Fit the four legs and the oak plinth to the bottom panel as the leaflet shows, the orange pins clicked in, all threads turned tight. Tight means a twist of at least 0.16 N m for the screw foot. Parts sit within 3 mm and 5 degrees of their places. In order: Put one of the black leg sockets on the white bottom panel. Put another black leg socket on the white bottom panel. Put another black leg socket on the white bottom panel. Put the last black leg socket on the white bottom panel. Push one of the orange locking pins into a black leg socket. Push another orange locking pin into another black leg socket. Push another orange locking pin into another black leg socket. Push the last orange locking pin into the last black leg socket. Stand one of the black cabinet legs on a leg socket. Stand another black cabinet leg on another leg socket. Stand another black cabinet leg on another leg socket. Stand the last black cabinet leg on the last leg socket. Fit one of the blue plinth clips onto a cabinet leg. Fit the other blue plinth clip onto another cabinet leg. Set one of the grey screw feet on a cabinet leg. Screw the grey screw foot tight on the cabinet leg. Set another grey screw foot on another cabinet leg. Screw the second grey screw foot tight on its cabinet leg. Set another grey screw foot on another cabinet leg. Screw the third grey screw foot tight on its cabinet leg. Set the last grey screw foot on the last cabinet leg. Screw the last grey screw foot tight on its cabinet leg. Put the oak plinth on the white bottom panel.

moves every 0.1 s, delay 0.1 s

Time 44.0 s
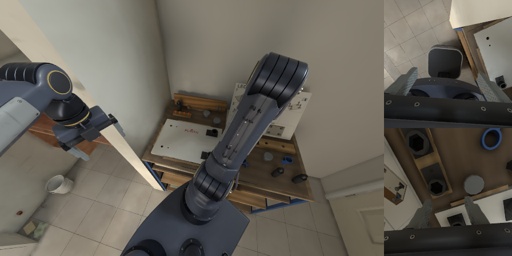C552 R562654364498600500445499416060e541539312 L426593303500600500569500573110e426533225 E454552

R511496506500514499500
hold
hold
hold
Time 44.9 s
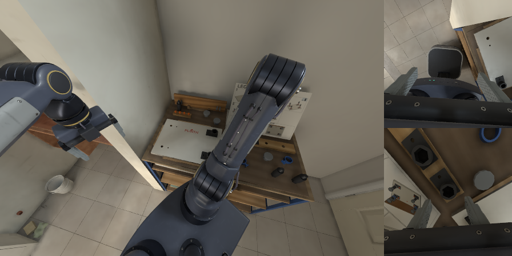C552 R567654367500600500431500428060e543541315 L426593303500600500569500573110e426533225 E454552

R499526499
R500526499
R499521499
R500517499500500499500
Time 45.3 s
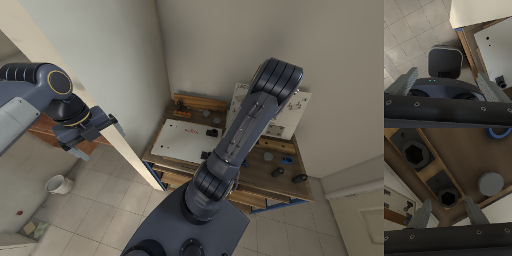C552 R566665367500600500431500428060e547545321 L426593303500600500569500573110e426533225 E454552

R500516499
R500511499
hold
R500500499
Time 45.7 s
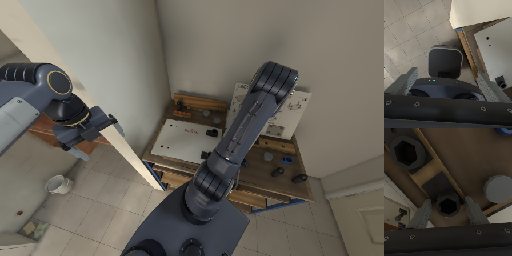C552 R566672367501600500431500428060e550549325 L426593303500600500569500573110e426533224 E454552

R500499499500500500474
hold
hold
hold
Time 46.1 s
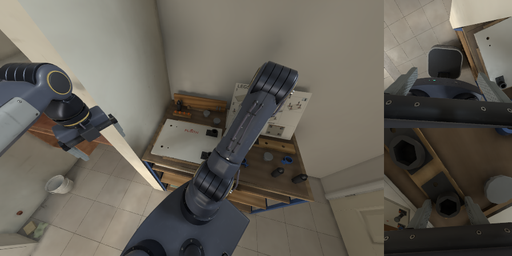C552 R566672367501600499431500428059e550549325 L426593303500600500569500573110e426533224 E454552

hold
hold
R500499499500500500493
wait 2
R500489498
